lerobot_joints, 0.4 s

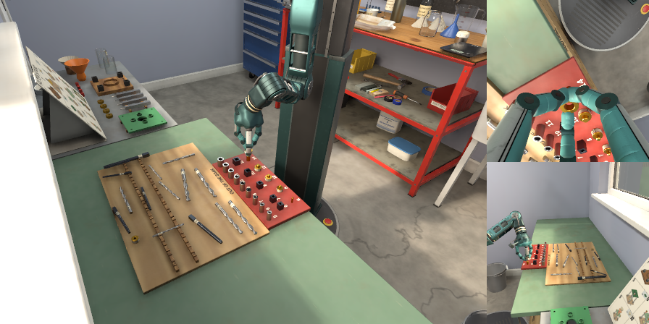R joints -4 -12 129 -44 -111 -109, 295 -60 61, -1 -1 -100, -5 100 -1, 11, tips 0 -3 151, 4 2 151, -30 17 152. Torso joints 671. Base. Camera 1065 384 657, -69 -41 -60, -52 85 1
{"j1.pos": -3.6, "j2.pos": -11.6, "j3.pos": 128.7, "j4.pos": -44.2, "j5.pos": -111.1, "j6.pos": -108.6, "grip.pos": 8, "thumb_x.pos": 0.0, "thumb_y.pos": -3.2, "thumb_z.pos": 150.6, "index_x.pos": 3.9, "index_y.pos": 2.2, "index_z.pos": 150.9, "middle_x.pos": -29.5, "middle_y.pos": 17.0, "middle_z.pos": 152.2, "t1.pos": 670.7, "forward.pos": 0.0, "left.pos": 0.0, "turn_left.pos": 0.0}

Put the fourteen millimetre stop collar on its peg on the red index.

{"j1.pos": -3.8, "j2.pos": -11.8, "j3.pos": 127.0, "j4.pos": -43.7, "j5.pos": -110.0, "j6.pos": -107.2, "grip.pos": 0, "thumb_x.pos": 0.0, "thumb_y.pos": 8.9, "thumb_z.pos": 143.4, "index_x.pos": -13.2, "index_y.pos": -7.8, "index_z.pos": 138.6, "middle_x.pos": -8.6, "middle_y.pos": 5.1, "middle_z.pos": 143.3, "t1.pos": 670.7, "forward.pos": -0.1, "left.pos": 0.0, "turn_left.pos": 0.0}
